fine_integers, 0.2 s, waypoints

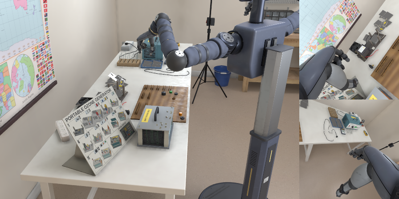R 361 -411 545, 0 0 -100, 100 0 0, 96, tips 15 -12 123, 21 106 124, 4 106 125, -13 107 122, -28 104 102. L 416 459 425, 3 2 -100, -94 -35 -4, 34, tips 15 -14 124, 15 -84 125, 6 -44 75, -10 -40 66, -22 -39 60. Base. Camera -927 1446 909, 72 -55 -42, -60 -80 0
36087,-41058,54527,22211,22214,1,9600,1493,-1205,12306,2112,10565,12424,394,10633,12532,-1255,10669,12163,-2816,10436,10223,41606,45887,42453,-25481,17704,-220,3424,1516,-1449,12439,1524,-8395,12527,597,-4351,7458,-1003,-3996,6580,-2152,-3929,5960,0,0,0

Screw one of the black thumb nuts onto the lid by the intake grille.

36124,-41072,54512,22216,22220,3,9600,1492,-1200,12307,2112,10562,12425,393,10631,12533,-1256,10666,12164,-2816,10434,10224,43640,40947,40943,-25932,17190,-201,2532,1516,-1749,12439,1524,-7195,12527,584,-4312,7459,-1007,-3988,6578,-2147,-3944,5937,-3,0,2
